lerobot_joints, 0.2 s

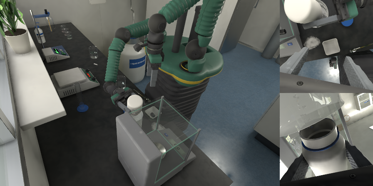R joints -15 84 23 67 89 77 -142, 452 300 206, -20 96 19, -96 -23 18, 71. L joints -38 -7 -43 127 -6 58 161, 348 241 304, 0 0 -100, -29 -96 0, 78. Torso joints 769. Base. Camera 712 811 780, -36 -67 -65, -90 43 5
{"right_j1.pos": -15.2, "right_j2.pos": 83.8, "right_j3.pos": 23.0, "right_j4.pos": 67.3, "right_j5.pos": 89.4, "right_j6.pos": 76.8, "right_j7.pos": -142.0, "right_grip.pos": 65, "left_j1.pos": -37.6, "left_j2.pos": -7.3, "left_j3.pos": -42.9, "left_j4.pos": 127.4, "left_j5.pos": -6.2, "left_j6.pos": 57.9, "left_j7.pos": 161.2, "left_grip.pos": 71, "t1.pos": 769.1, "forward.pos": 0.0, "left.pos": 0.0, "turn_left.pos": 0.0}

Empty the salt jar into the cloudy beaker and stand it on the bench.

{"right_j1.pos": -16.1, "right_j2.pos": 83.8, "right_j3.pos": 21.8, "right_j4.pos": 66.7, "right_j5.pos": 89.1, "right_j6.pos": 78.8, "right_j7.pos": -148.2, "right_grip.pos": 56, "left_j1.pos": -37.6, "left_j2.pos": -7.6, "left_j3.pos": -42.8, "left_j4.pos": 127.2, "left_j5.pos": -6.4, "left_j6.pos": 58.4, "left_j7.pos": 161.4, "left_grip.pos": 71, "t1.pos": 766.8, "forward.pos": -0.1, "left.pos": -0.1, "turn_left.pos": 0.0}
